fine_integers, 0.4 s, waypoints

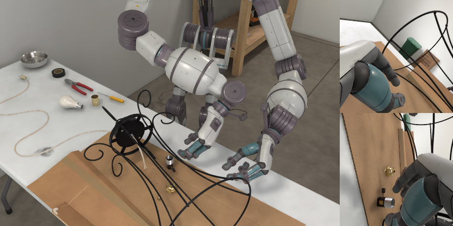R 702 188 828, 12 -68 -72, 98 17 0, 46, tips 22 25 153, 30 91 154, 6 91 154. L 795 366 871, 50 -76 -42, -82 -57 7, 7, tips 22 -39 153, 24 -77 155, 8 -54 93. Camera 1541 467 1667, -73 -30 -61, -38 92 0
70199,18815,82752,15926,19010,-6462,4634,2152,2457,15328,2967,9122,15434,595,9139,15442,79475,36555,87071,20305,-10077,12481,669,2165,-3882,15296,2393,-7749,15483,845,-5431,9269

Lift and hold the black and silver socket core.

72566,17758,80472,15923,18521,-6743,4603,2157,2480,15328,2963,9127,15431,593,9133,15447,80087,36021,84110,20133,-9578,12884,601,2173,-3903,15226,2388,-7784,15491,841,-5494,9328
